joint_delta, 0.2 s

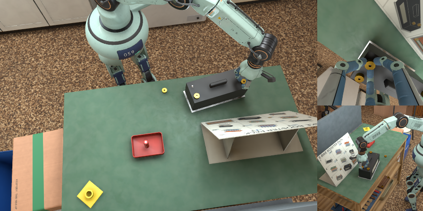R joints -30 56 57 -2 64 131, 574 333 118, 0 1 -100, -18 -98 -1, 19, tips 0 -18 146, 16 9 146, -15 9 146. Torso joints 321. Base. Camera 850 -241 1097, -35 18 -92, 51 86 -3

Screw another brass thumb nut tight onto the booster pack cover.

R500500500502502773486t500501500i498500500m501500500 B500500500
